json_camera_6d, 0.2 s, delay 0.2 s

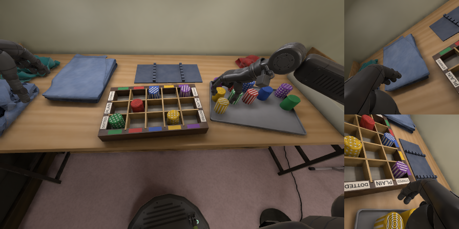R 212 -77 531, -3 61 79, -78 -52 37, 58, tips 15 10 124, 24 83 125, 6 83 125, -9 40 65, -21 39 59. L -368 -86 345, -3 61 79, 19 78 -60, 96, tips 15 12 123, 21 -106 124, 4 -106 125, -13 -107 122, -28 -104 102. Base. Head -11 43. Camera 469, 3 -61 -79
{"right": {"position": [0.212, -0.077, 0.531], "rotation": [-0.631, 0.603, -0.488, -0.775, -0.515, 0.365], "gripper": 0.058, "thumb": [0.015, 0.010, 0.124], "index": [0.024, 0.083, 0.125], "middle": [0.006, 0.083, 0.125], "ring": [-0.009, 0.040, 0.065], "little": [-0.021, 0.039, 0.059]}, "left": {"position": [-0.368, -0.086, 0.345], "rotation": [0.981, -0.135, 0.142, 0.194, 0.778, -0.597], "gripper": 0.096, "thumb": [0.015, 0.012, 0.123], "index": [0.021, -0.106, 0.124], "middle": [0.004, -0.106, 0.125], "ring": [-0.013, -0.107, 0.122], "little": [-0.028, -0.104, 0.102]}, "base": [0.000, 0.000, 0.000], "head": [-0.197, 0.753]}

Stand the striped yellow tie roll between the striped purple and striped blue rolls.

{"right": {"position": [0.227, -0.070, 0.537], "rotation": [-0.631, 0.604, -0.488, -0.776, -0.512, 0.369], "gripper": 0.058, "thumb": [0.015, 0.011, 0.124], "index": [0.024, 0.084, 0.125], "middle": [0.006, 0.083, 0.125], "ring": [-0.010, 0.040, 0.065], "little": [-0.021, 0.039, 0.059]}, "left": {"position": [-0.369, -0.086, 0.346], "rotation": [0.981, -0.136, 0.142, 0.194, 0.778, -0.597], "gripper": 0.096, "thumb": [0.015, 0.012, 0.123], "index": [0.021, -0.106, 0.124], "middle": [0.004, -0.106, 0.125], "ring": [-0.013, -0.107, 0.122], "little": [-0.028, -0.104, 0.102]}, "base": [0.000, 0.000, 0.000], "head": [-0.197, 0.753]}
